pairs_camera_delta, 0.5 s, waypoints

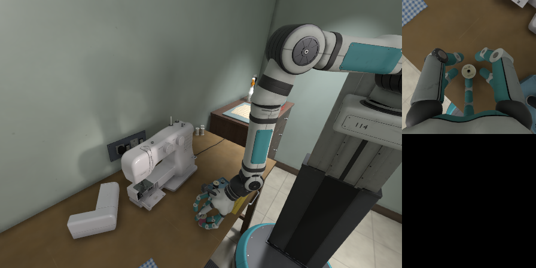R 5 320 702, -67 67 32, 54 14 83, 49, tips 0 -30 147, 31 -10 147, 19 26 147, -21 28 147, -31 -10 147. Camera 676, 7 -86 -50

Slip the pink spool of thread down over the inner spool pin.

position x=+0 y=+0 z=+0 rotation rx=+0.0 ry=-0.4 rz=-0.2 grip=-8 thumb thumb_x=+0 thumb_y=+6 thumb_z=+0 index index_x=-8 index_y=+3 index_z=-1 middle middle_x=-3 middle_y=-5 middle_z=+1 ring ring_x=+0 ring_y=+0 ring_z=+0 little little_x=+7 little_y=+3 little_z=+1
